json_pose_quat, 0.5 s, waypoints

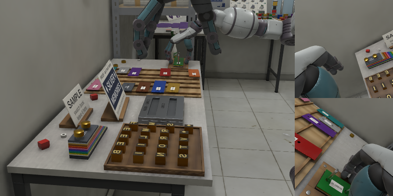R 634 -518 36, 4 -2 -100, 100 5 4, 56, tips 21 20 154, 30 96 155, 5 96 155. L 580 469 291, 0 0 -100, -98 -20 0, 119, tips 22 14 152, 30 -130 154, 6 -130 154. Base. Camera 545 1114 415, 14 -93 -34, -99 -15 0
{"right": {"position": [0.634, -0.518, 0.036], "rotation": [0.022, 0.689, 0.725, 0.008], "gripper": 0.056, "thumb": [0.021, 0.020, 0.154], "index": [0.030, 0.096, 0.155], "middle": [0.005, 0.096, 0.155]}, "left": {"position": [0.580, 0.469, 0.291], "rotation": [0.002, 0.774, -0.633, 0.000], "gripper": 0.119, "thumb": [0.022, 0.014, 0.152], "index": [0.030, -0.130, 0.154], "middle": [0.006, -0.130, 0.154]}, "base": [0.000, 0.000, 0.000]}

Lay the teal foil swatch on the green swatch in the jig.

{"right": {"position": [0.634, -0.518, 0.086], "rotation": [0.015, 0.691, 0.723, 0.011], "gripper": 0.054, "thumb": [0.021, 0.021, 0.154], "index": [0.030, 0.095, 0.155], "middle": [0.006, 0.095, 0.155]}, "left": {"position": [0.580, 0.468, 0.291], "rotation": [0.002, 0.773, -0.634, 0.001]}, "base": [0.000, -0.001, 0.000]}
